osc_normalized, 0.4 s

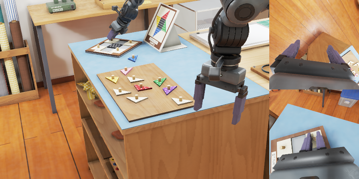R 349 -731 37, 37 -59 -72, -84 -54 1, 18. L 387 455 180, 13 -2 -99, 55 -83 9, 94. Base. Camera 815 1188 653, -26 -86 -43, -95 32 -7

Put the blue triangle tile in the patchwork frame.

[-0.035, 0.232, 0.214, 0.019, 0.001, 0.084, 0.23, 0.000, 0.000, 0.000, 0.000, 0.000, 0.000, -1.00, 0.000, 0.000, 0.000]
